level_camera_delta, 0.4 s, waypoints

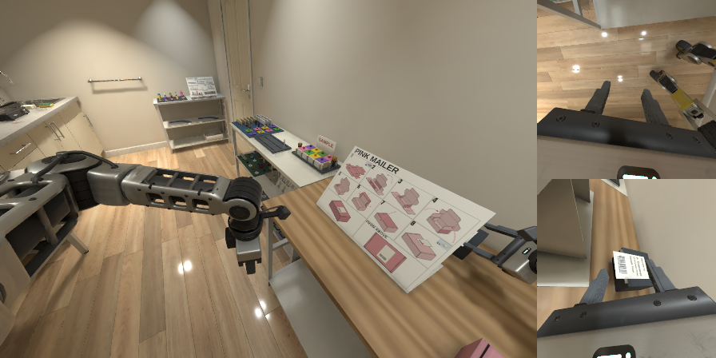R 601 426 321, 4 48 88, 64 -69 35, 66. L -47 417 257, -2 100 8, 17 8 -98, 55. Base. Camera 573, 0 57 82, 100 0 0

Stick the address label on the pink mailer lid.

R501544567500500499500 L500500500 B500500500
